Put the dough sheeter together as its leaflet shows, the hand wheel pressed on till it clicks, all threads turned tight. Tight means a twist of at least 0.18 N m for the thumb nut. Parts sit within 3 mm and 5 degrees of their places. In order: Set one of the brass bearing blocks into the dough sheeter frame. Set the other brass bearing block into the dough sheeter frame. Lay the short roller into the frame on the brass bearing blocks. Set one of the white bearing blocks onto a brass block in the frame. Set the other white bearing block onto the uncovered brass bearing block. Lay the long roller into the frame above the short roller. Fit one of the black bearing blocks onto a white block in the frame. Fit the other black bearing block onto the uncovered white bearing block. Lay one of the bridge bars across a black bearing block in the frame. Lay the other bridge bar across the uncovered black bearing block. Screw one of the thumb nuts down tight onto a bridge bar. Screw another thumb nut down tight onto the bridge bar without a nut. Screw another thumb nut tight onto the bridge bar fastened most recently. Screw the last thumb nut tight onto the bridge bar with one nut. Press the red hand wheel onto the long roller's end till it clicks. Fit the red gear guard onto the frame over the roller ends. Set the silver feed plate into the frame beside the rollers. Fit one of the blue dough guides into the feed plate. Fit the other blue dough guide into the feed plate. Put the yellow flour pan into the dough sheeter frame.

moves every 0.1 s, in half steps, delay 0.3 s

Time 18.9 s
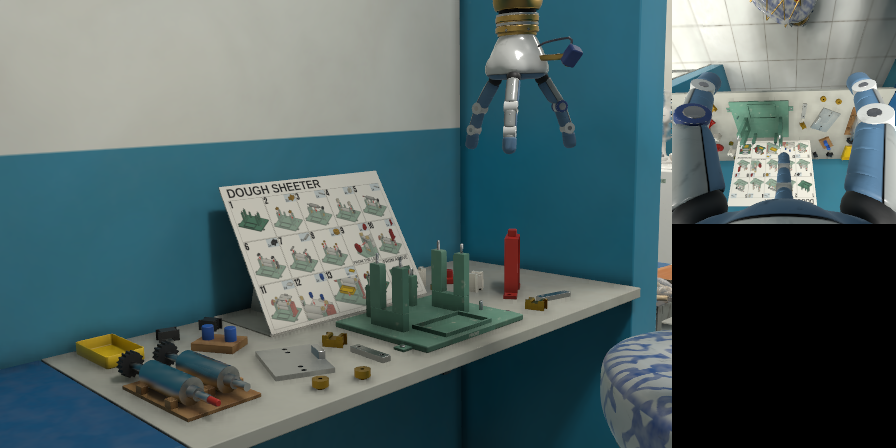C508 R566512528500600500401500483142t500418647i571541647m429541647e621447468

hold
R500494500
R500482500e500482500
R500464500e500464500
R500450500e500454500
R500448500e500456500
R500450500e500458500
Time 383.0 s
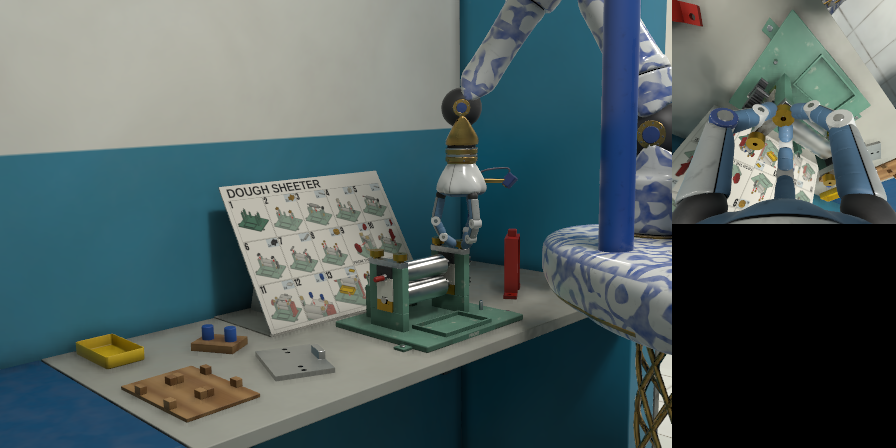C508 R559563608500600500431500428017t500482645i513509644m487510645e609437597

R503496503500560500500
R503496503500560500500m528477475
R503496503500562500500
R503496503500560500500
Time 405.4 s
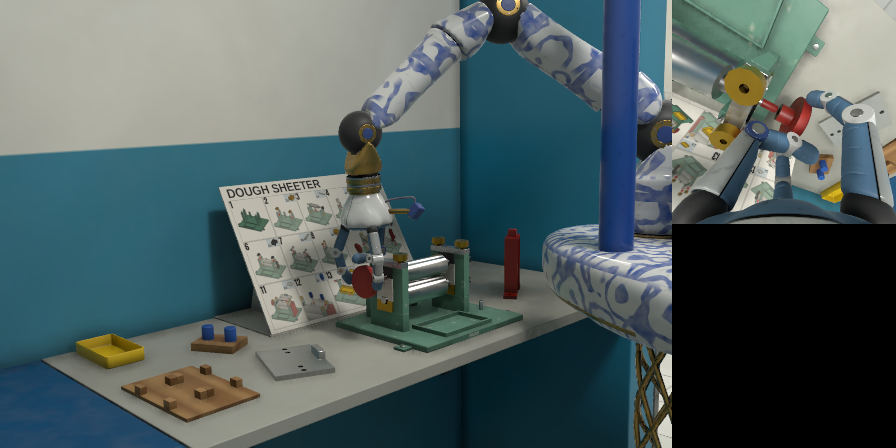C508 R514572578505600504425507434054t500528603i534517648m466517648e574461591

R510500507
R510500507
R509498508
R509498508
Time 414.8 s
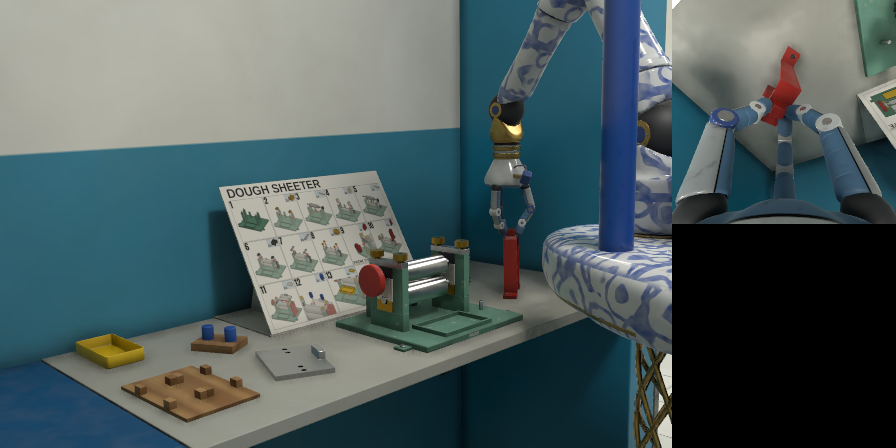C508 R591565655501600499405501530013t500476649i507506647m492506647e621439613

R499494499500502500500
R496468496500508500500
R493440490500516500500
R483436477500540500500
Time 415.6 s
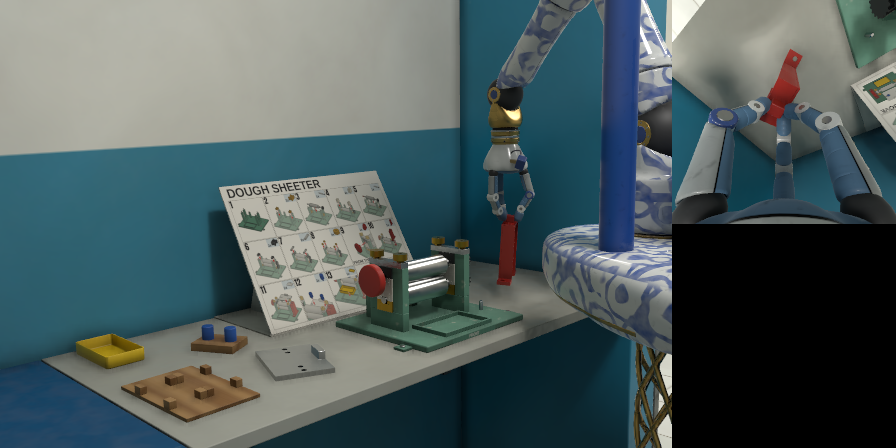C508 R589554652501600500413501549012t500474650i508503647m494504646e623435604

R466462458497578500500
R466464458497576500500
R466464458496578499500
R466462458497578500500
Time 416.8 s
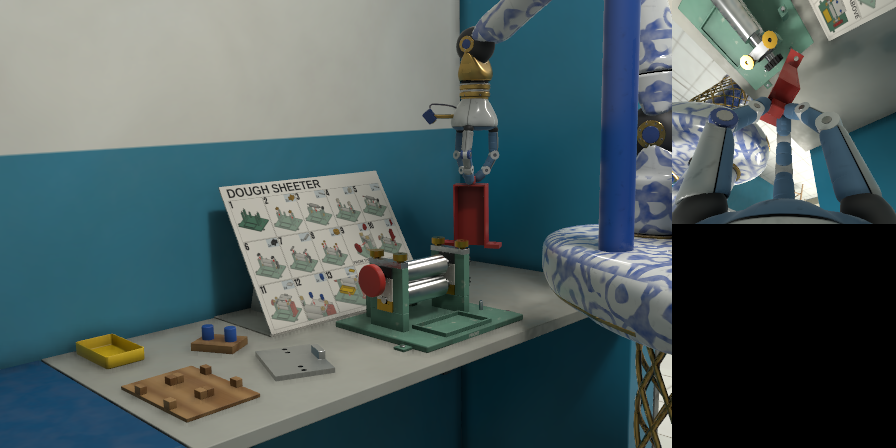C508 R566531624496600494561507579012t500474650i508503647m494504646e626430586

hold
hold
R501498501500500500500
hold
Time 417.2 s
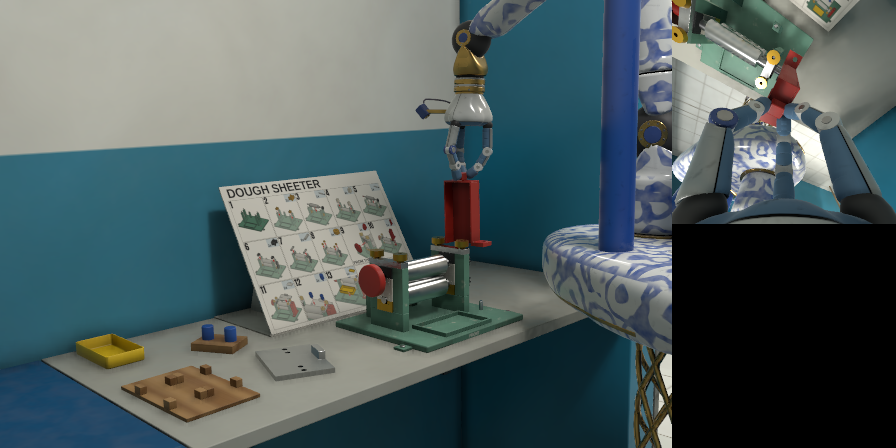C508 R563531621495600495575507566012t500474650i508503647m494504646e626430585

hold
hold
hold
hold
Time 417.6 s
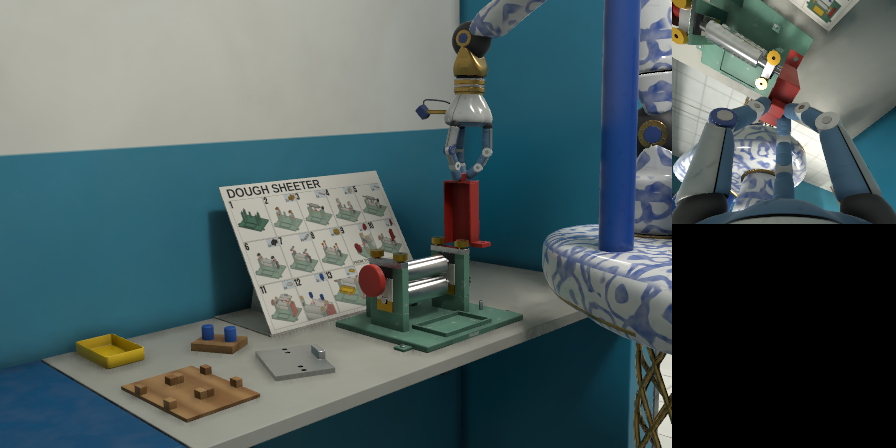C508 R564531622495600495575507566012t500474650i508503647m494504646e626430585

R499522496500506500500
R499548493501510501500
R499562493
R500564497
R499564499
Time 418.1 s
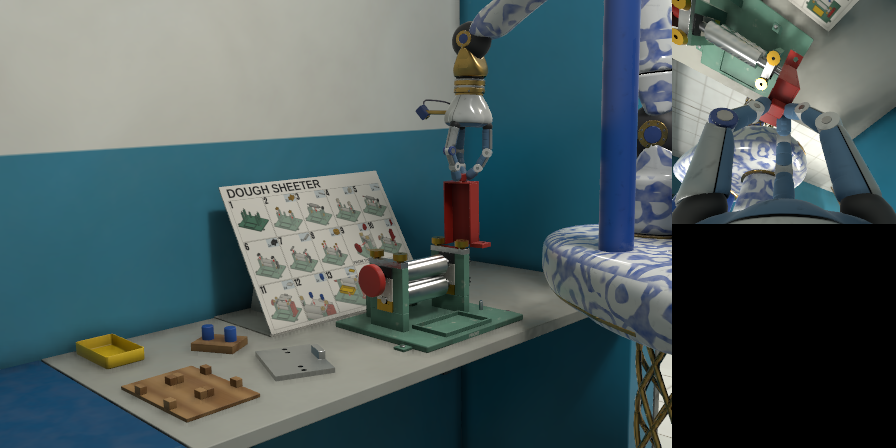C508 R563536621494600495577507563012t500474650i508503647m494504646e625430586

R500562500
R500556500
R500546500
R500526500
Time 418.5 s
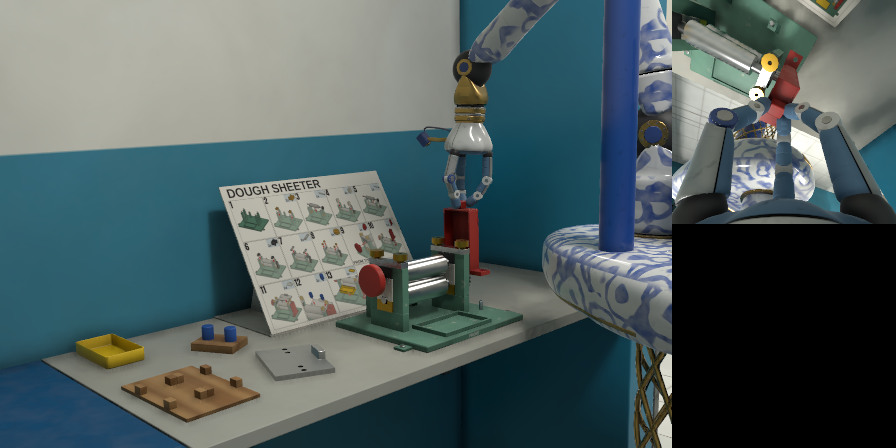C508 R563549621494600495577507563012t500474650i508503647m494504646e618432591

hold
hold
hold
hold
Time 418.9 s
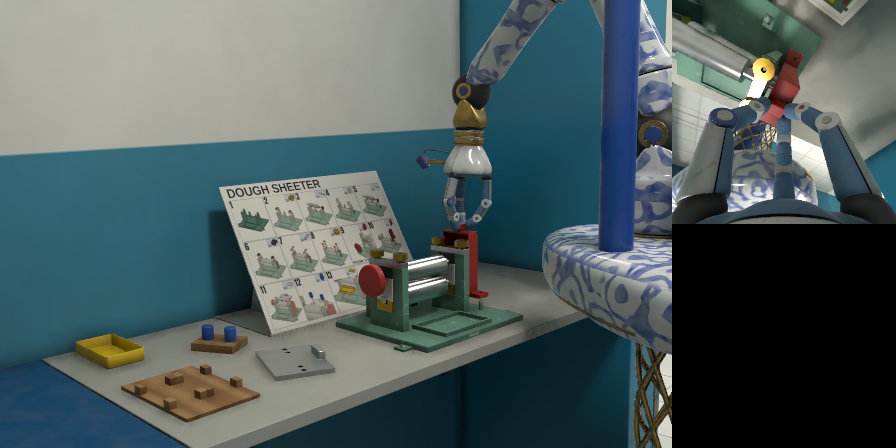C508 R563556621494600496577507563012t500474650i508503647m494504646e615434594

hold
hold
R500500500
R500502500500502500500
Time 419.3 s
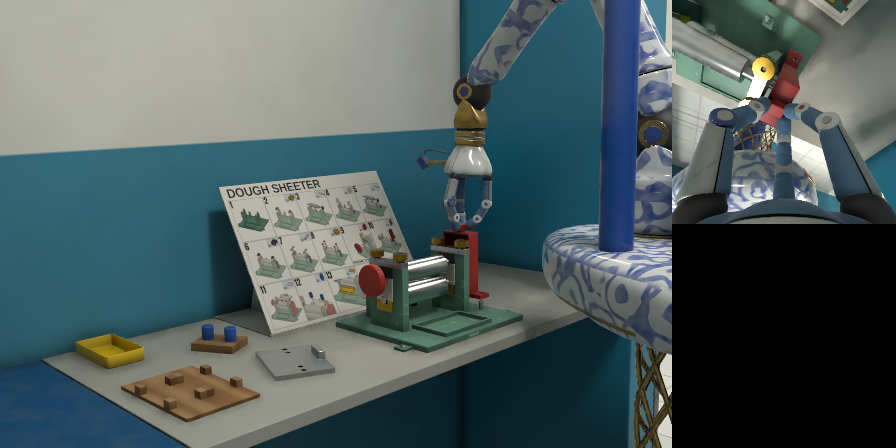C508 R563556621494600496577507563012t500474650i508503647m494504646e615434594

R500504500
R500508500
R500510500
R500510500
R500510500
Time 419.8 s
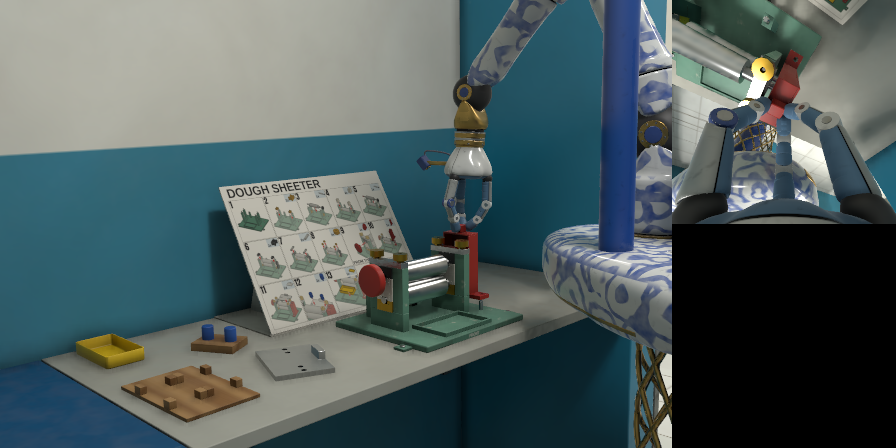C508 R563556621494600496578507562012t500474650i508503647m494504646e614434595

R500510500
R500510500
R501510499
R501510499
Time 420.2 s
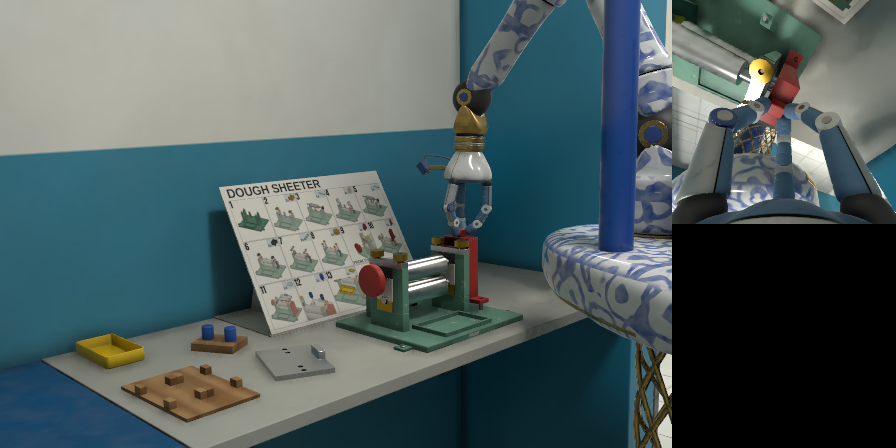C508 R563559621494600496578507562012t500474650i508503647m494504646e612435596

R500510500
R499508501
hold
R500498500
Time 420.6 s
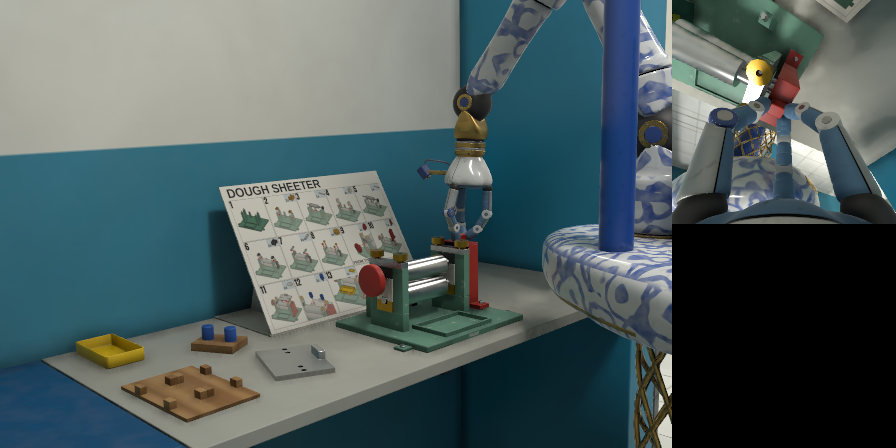C508 R563562620494600496578507562012t500474650i508503647m494504646e611436597

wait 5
Rt500506498i502501500m498501500
Rt500496498i504502500m496502500
hold
Ri505501500m496501500
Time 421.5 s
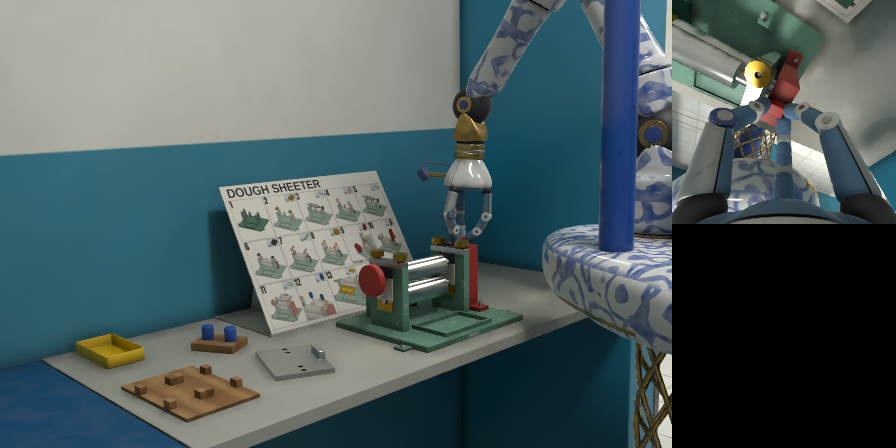C508 R563562620494600496578507562012t500474650i509504647m493504646e611436597

R500500500t500492500i504501500m496501500
Rt500492501i503502500m496502500
Rt500497500i502502500m496503500
Rt500502499i501502500
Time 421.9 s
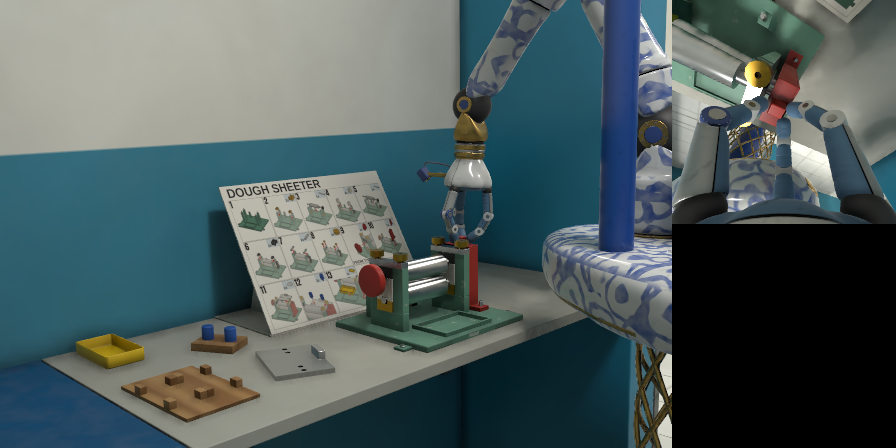C508 R563562620494600496578507562022t500469648i513505647m489506646e611436597

Rt500504498
Rt500504499i500501500
Ri500501500
hold
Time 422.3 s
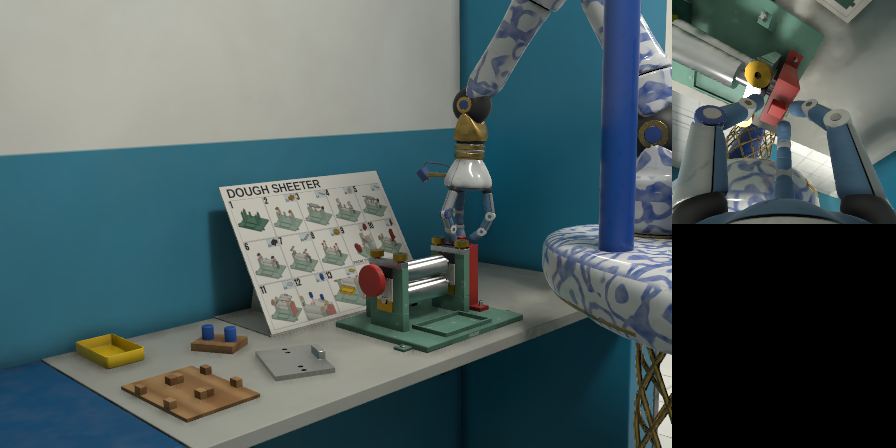C508 R563562620494600496578507562028t500468647i515508647m485509646e611436597

hold
R496462496500496500500t500504500i508505500m492504501
R487430487500486500500m492505501
R457438458501452499500m493504500
R425472428501418499500i504502500
R403498413501400499500
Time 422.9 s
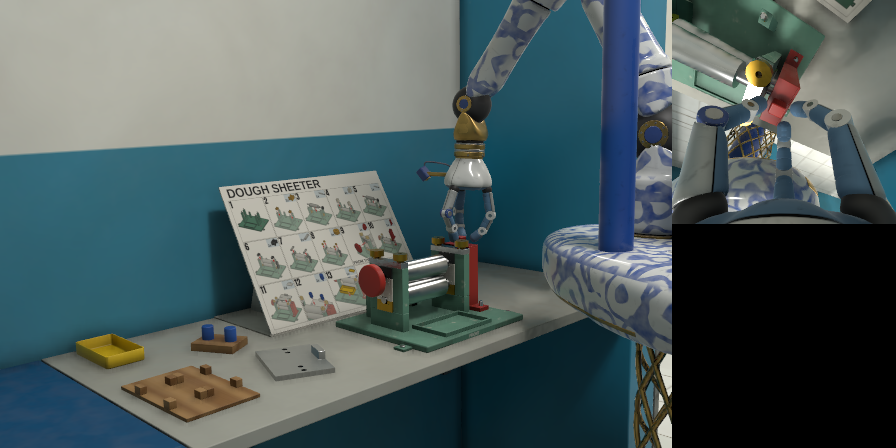C508 R562557620494600496577507564031t500471647i518510647m482510647e615434594

R402510409501396499500
R403514407503394500500
R401514407503394500500
R401514407501394501500
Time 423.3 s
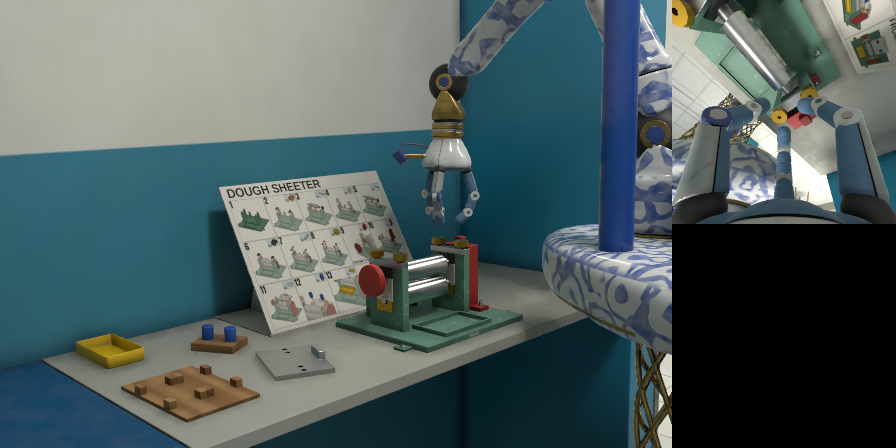C508 R547552606498600495530506595037t500473647i523513647m477513646e606437593

R403514407500396503500
R403514407500394503500
R405514409501396504500
R405518409501396504500
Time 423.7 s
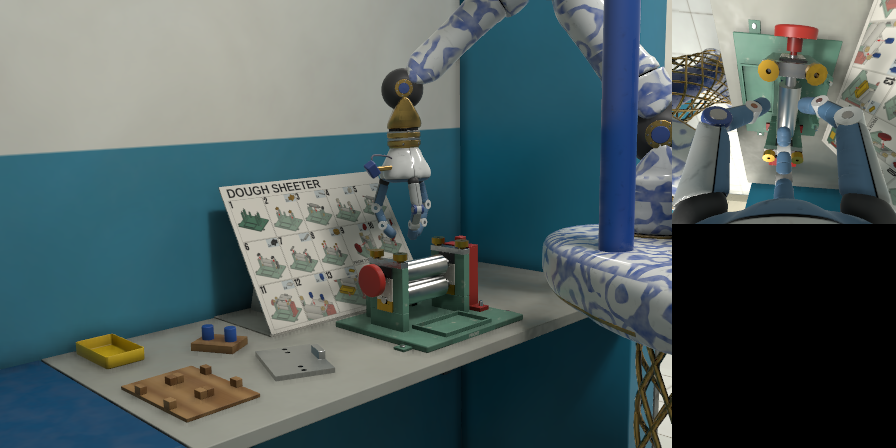C508 R526555587503600497455504589037t500473647i523513647m477513646e589447593

R405522409501396504500
R406542413500398506500
R413566417499404504500
R433596437500426503500
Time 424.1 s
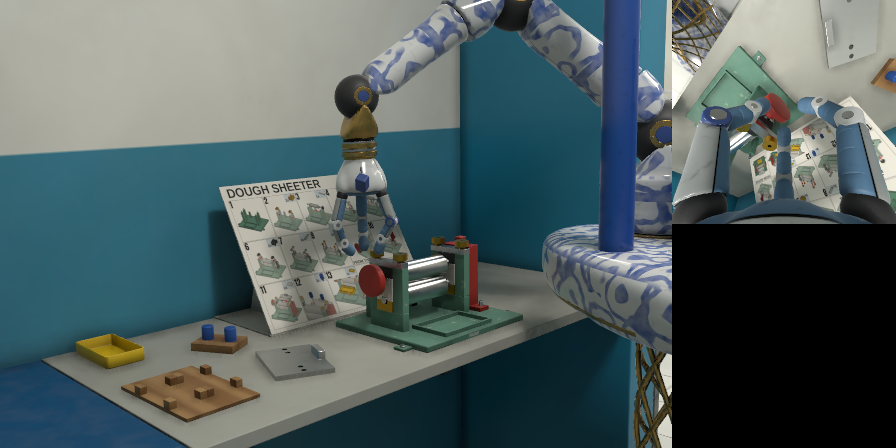C508 R504559566503600500403503525037t500473647i523513647m477513646e572462589

R455614458500452503500
R477606480499476504500
R493582496
R500544503
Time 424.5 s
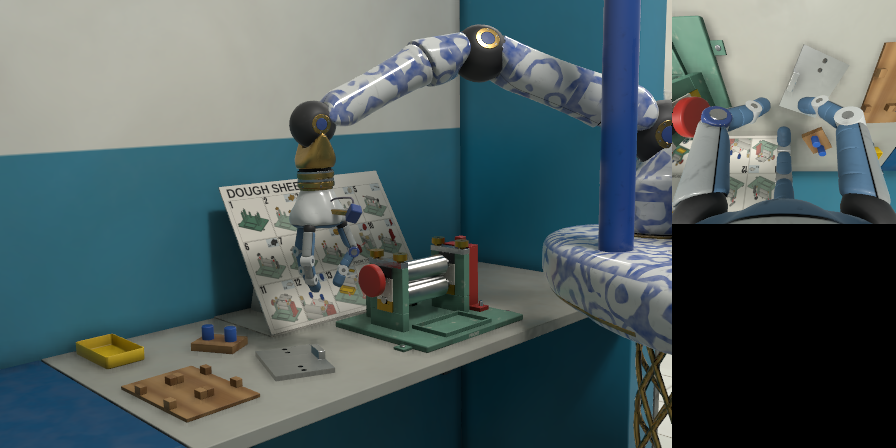C508 R490577552503600501404503471037t500473647i523513647m477513646e559486580

R501516501
hold
hold
hold
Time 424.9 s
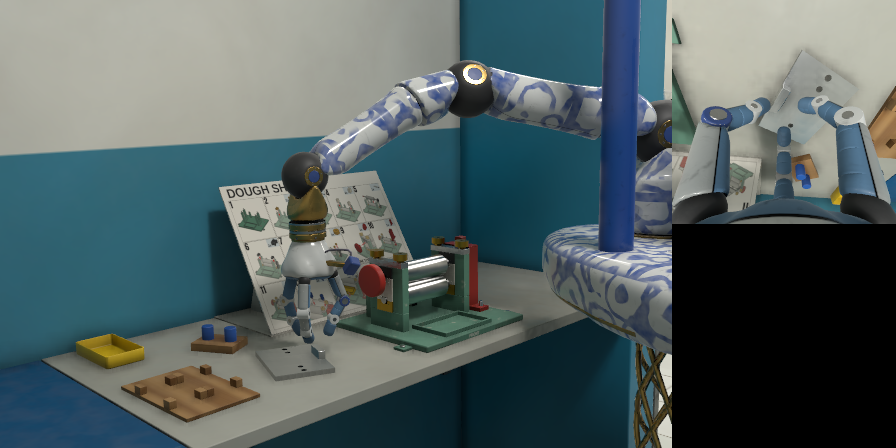C508 R489588551501600500405501468037t500473647i523513647m477513646e557492579

R500516500
R500532500
R500538500
R500530500
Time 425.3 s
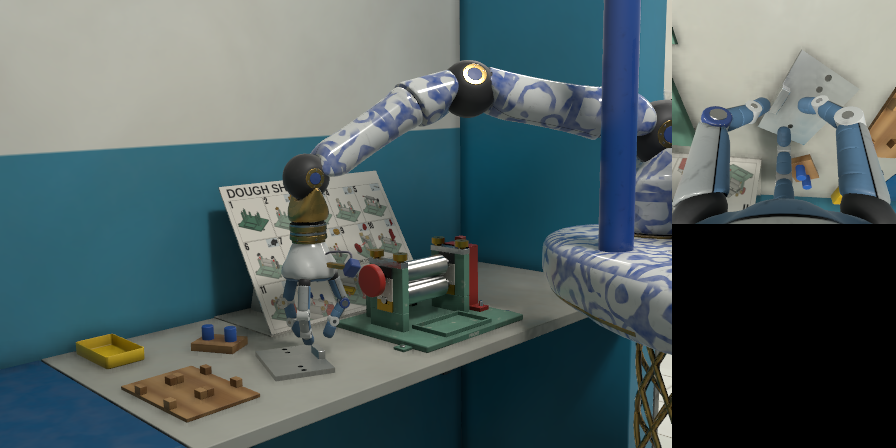C508 R489589551501600500405501468037t500473647i523513647m477513646e557493579

R500518500
hold
hold
Rt500504500i498500501m501500501
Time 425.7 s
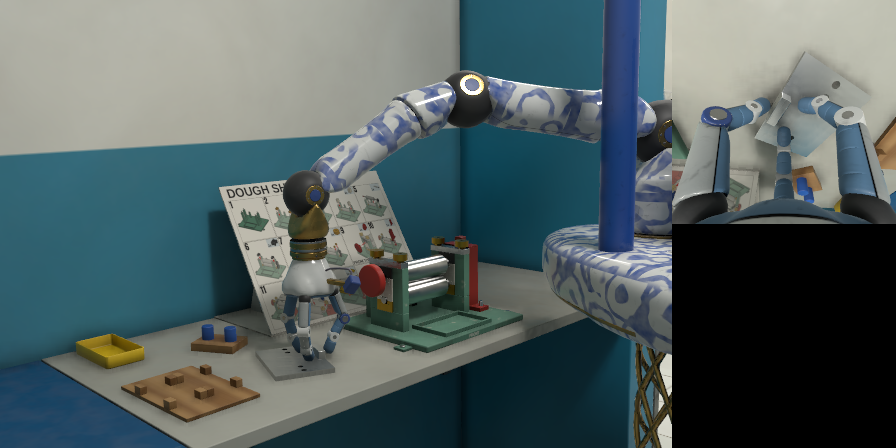C508 R488595551501600500405501468037t500473647i524513646m477513646e556497578

Rt500506500i496499501m503499501
Rt500506499i496499500
Rt500506500i495498500m505498500
Rt500501500i495497500m505498500
Rt500500499i495497500m504498500
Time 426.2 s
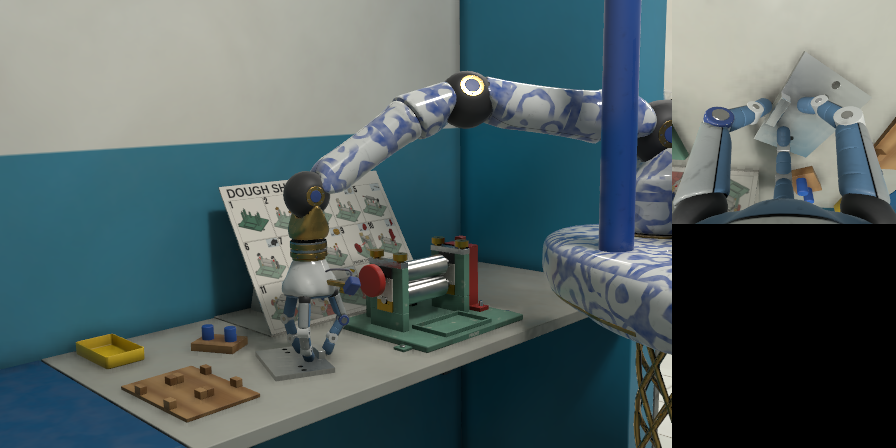C508 R488595551500600500405500468033t500477647i522512647m478512647e556496578

Ri495497500m504498500
Ri495497500m504498500
Ri496498500m504498500
Ri496498500m504498500
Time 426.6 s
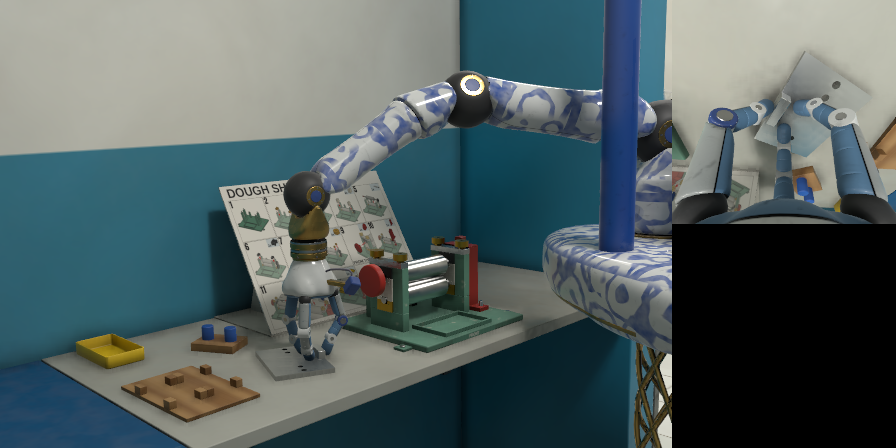C508 R488595551501600500405500468025t500477647i517510647m482510646e556496578

Ri496498500m504498500
Ri496498500m504498500
Ri496498500m503498500
Ri496498500m503498500
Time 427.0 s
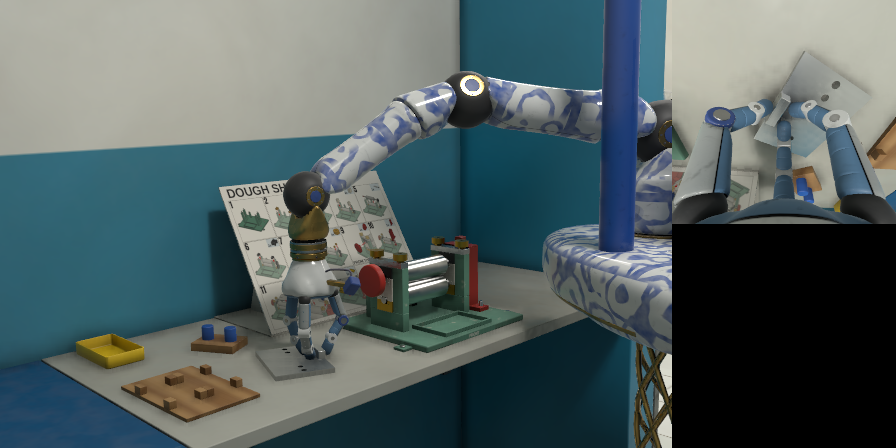C508 R488595551501600500405500468019t500477647i512507646m487508646e556497578

Ri496498500m503498500
Rm503498501
Ri497498501m503498501
Rm504498500
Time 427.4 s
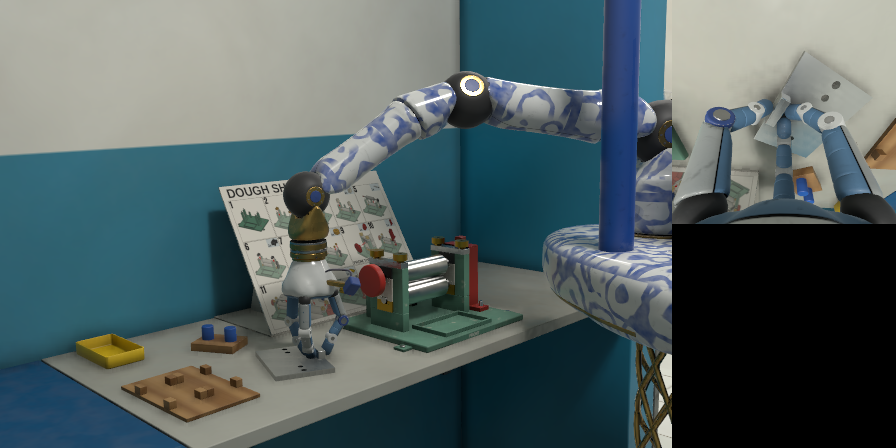C508 R488595551501600500405500468011t500477647i507504646m491505646e556497578

Ri499499500m503499500
Rt500513495i485492489m515492490
Rt500525487i472484474m528484475
Rt500532480i464480461m536480462
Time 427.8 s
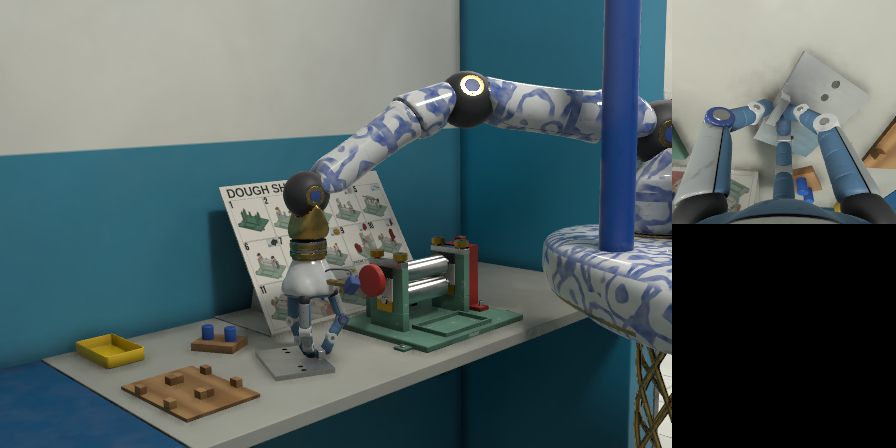C508 R488595551500600500405500468009t500477647i506503647m493504647e556496578

Ri465481463m535481464
hold
hold
Rt500530482
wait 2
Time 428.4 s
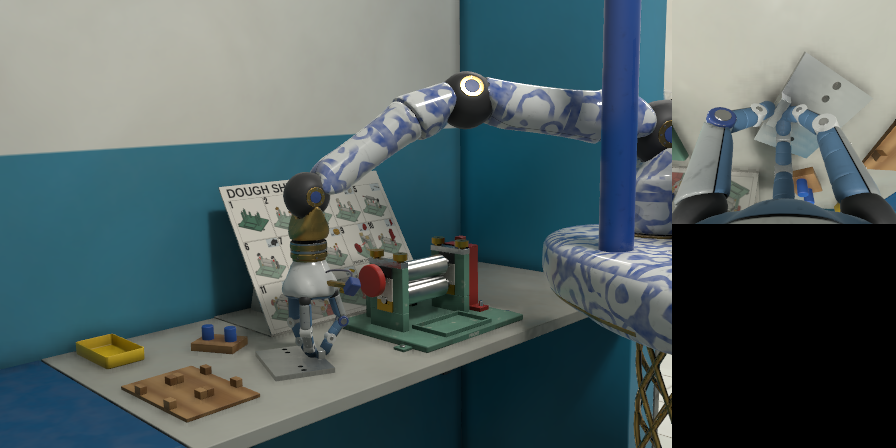C508 R488595551501600500405501468004t500480645i504502645m495502645e556497578

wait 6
R500494500
R500462500
R503422503500498500500
R510386513500488500500e523426525
R520370528500474500500e534412542
R536372549499452501500e543406562
R551388568499434501500
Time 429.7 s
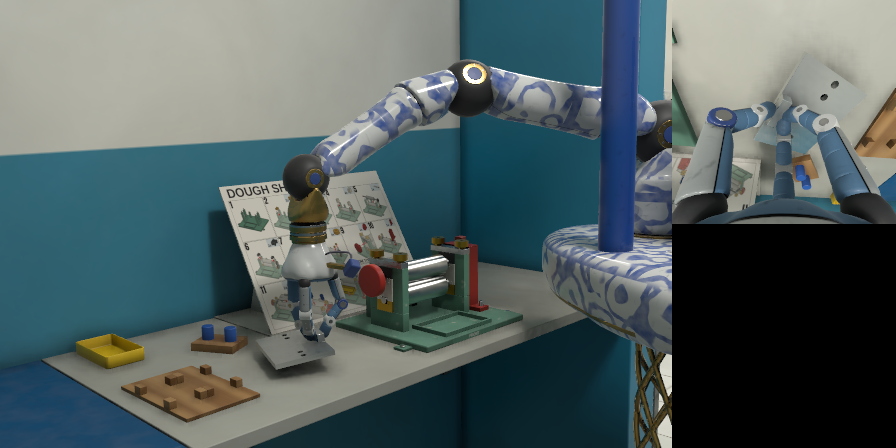C508 R489582552501600500406501465004t500481645i504503645m495503645e558488580

R560416579499422501500
R561442583500416500500
R564460586500414500500
R564468586499414499500
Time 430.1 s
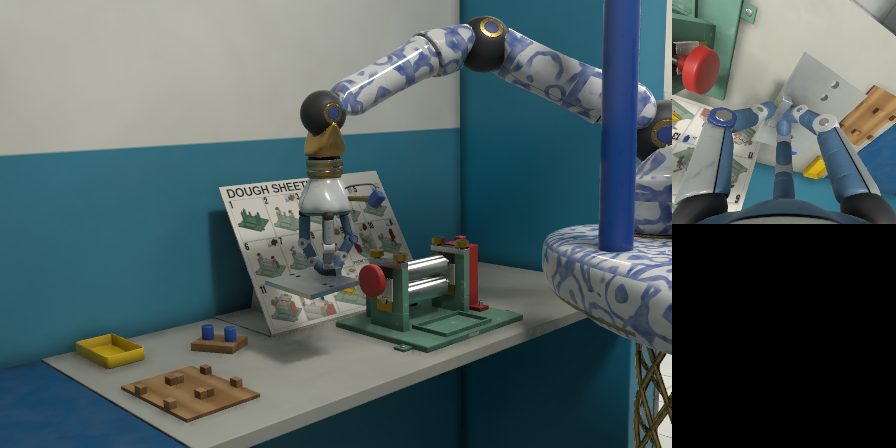C508 R498560564499600499429499430004t500481645i504503645m495503645e569469594

R564472583499416499500
R564474583499416499500
R564474586499416499500
R560474590497416497500e565496570
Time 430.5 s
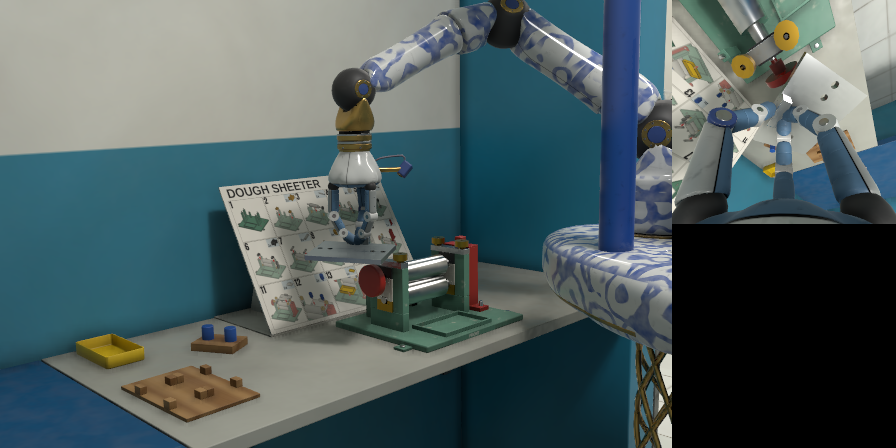C508 R511553581500600498482498402004t500481645i504503645m495503645e582460610

R551472596497416497500e563506570
R539474603499420499500
R502490603499440499500
R468518598500464497500
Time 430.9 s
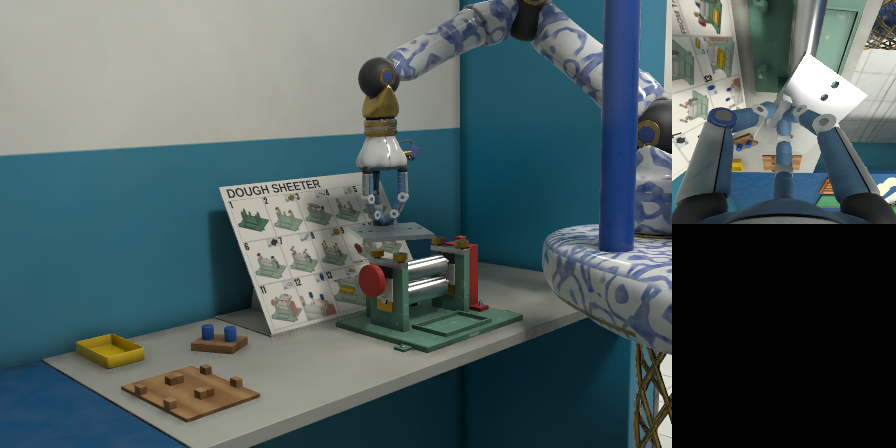C508 R524547600502600497541497409004t500481645i504503645m495503645e596458624

R461570568
R475610534501496499500
R490608510
R497584500
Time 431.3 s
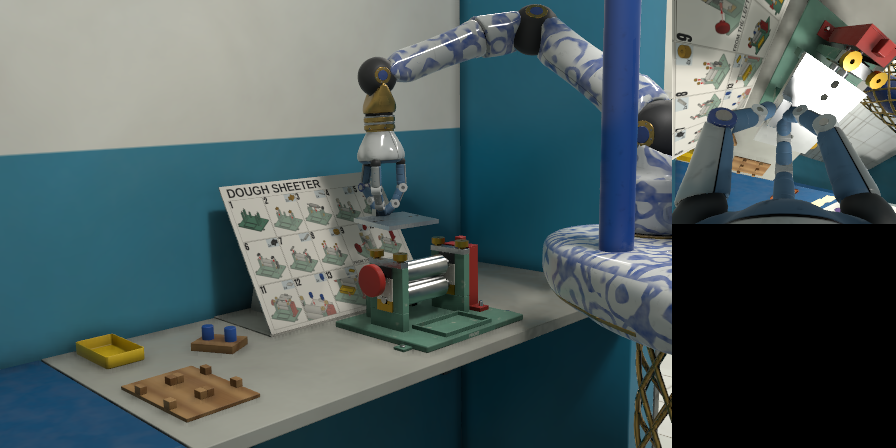C508 R521552619504600497566495425004t500481645i504503645m495503645e596467632

R500546497
hold
hold
hold
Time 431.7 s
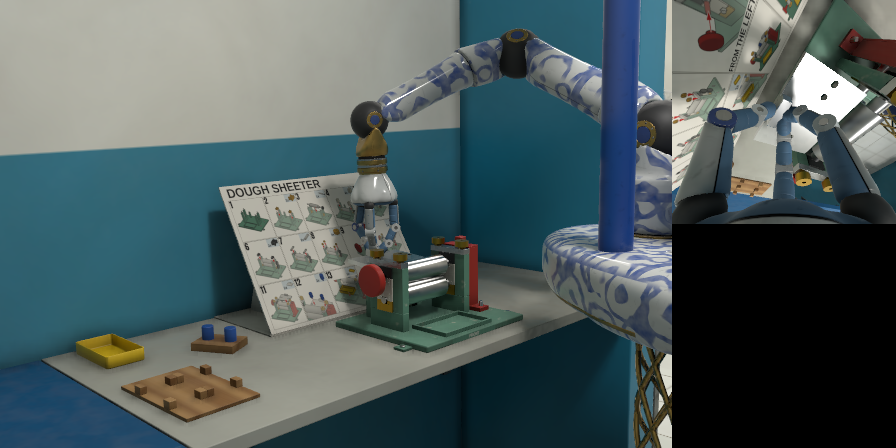C508 R520570620504600498566495425004t500481645i504503645m495503645e591475634

hold
R500498500
hold
hold
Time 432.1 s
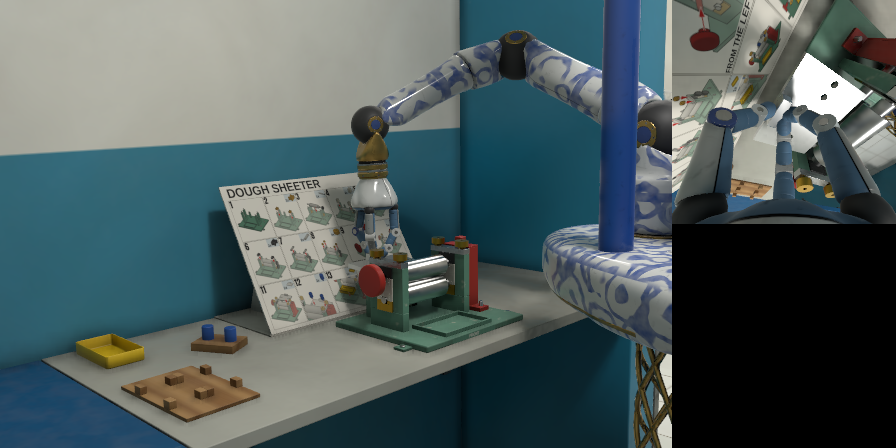C508 R519570620504600498566496425004t500481645i504503645m495503645e591475634

hold
R501500499497500497500
R501502499494498494500
R501504499493498493500
R501504499493498493500
R501504499494500494500
R501506499
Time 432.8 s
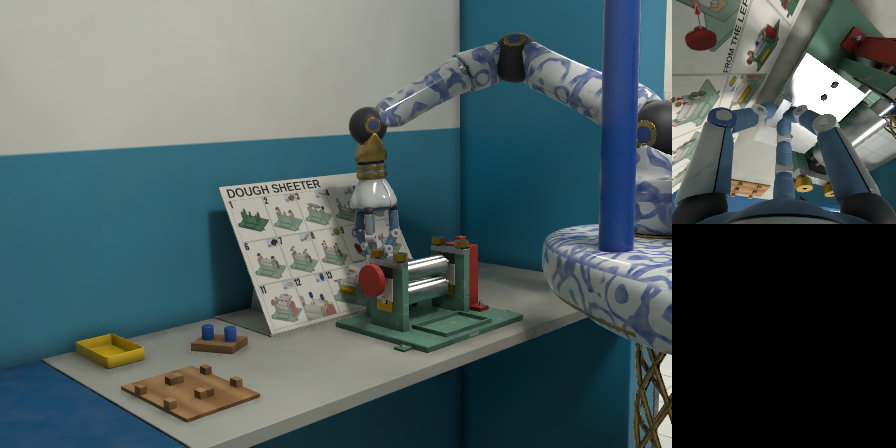C508 R520571620507600495566492426004t500481645i504503645m495503645e590477635

R500508500
R500508500
R500508500
R500508500
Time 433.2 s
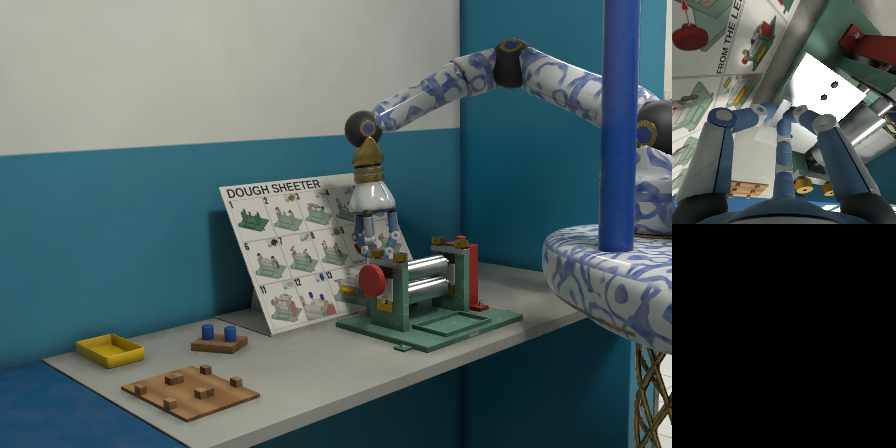C508 R520572620509599492566488426004t500481645i504503645m495503645e588479635

R501510499
R501510501
R501508501
R500508500
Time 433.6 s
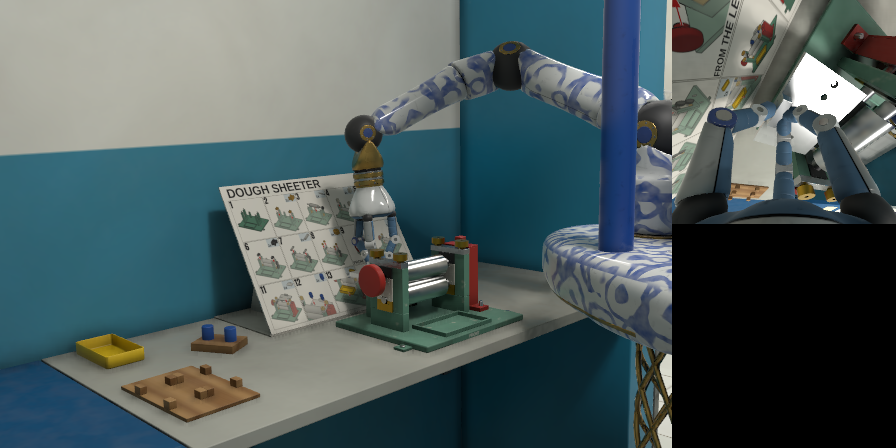C508 R520575620509599493566488426004t500481645i504503645m495503645e588480635

R500506500
R500502500e499508504
hold
hold
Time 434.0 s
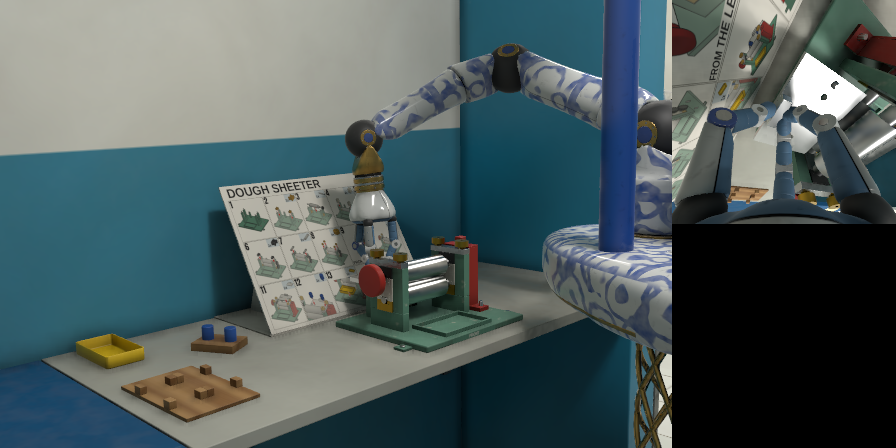C508 R520577620509599493566488426004t500481645i504503645m495503645e588482635

hold
R500500500t500516493i480488485m520488485
Rt500501500i499500500m501500500
R500498500t500499500i501500500m499500500
Rt500499499i501500499m499500499
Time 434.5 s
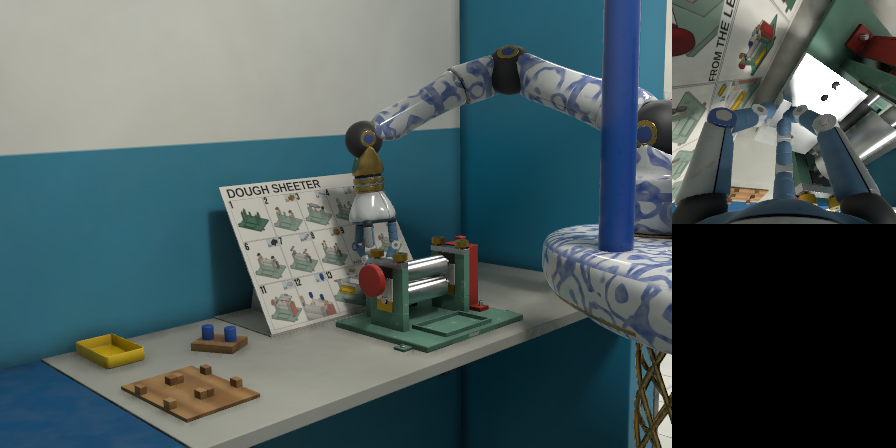C508 R520577620509599493566488426004t500481645i504503645m495503645e588482636

Rt500499499i501500499m499500499
Rt500498499i501500499m499500499
Rt500493501i509504500m492504500
Rt500493501i515507500m488507500
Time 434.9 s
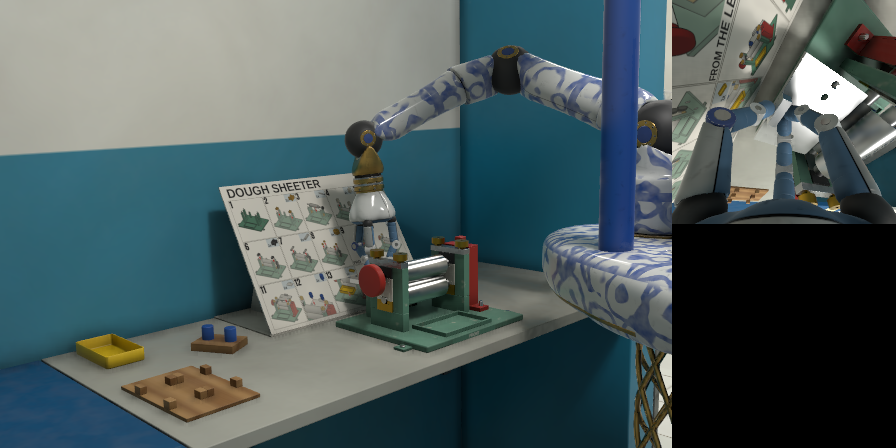C508 R520576620509599492566488426010t500479645i507505646m492505646e588482636

Rt500496502i515508500
Rt500500501i507504501m494503501
Rt500502501i501501501
Rt500504500
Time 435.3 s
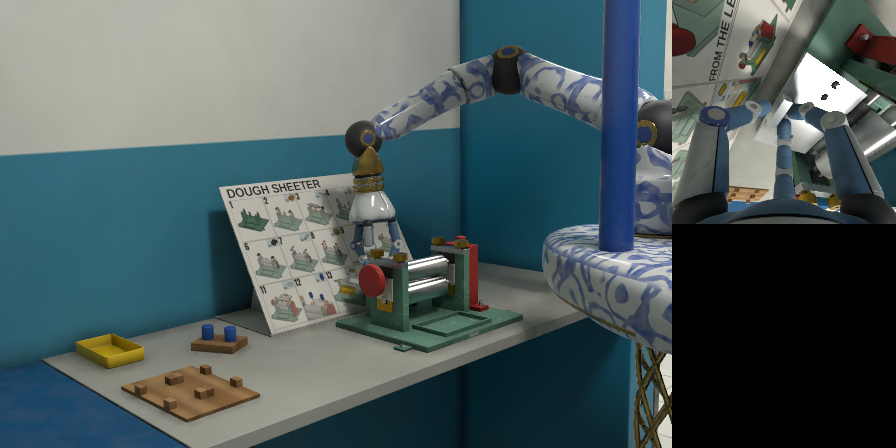C508 R520576620509599492566488426026t500472646i516509646m485509646e588482636

R500498500t500504500
Rt500504500
R500498500
hold
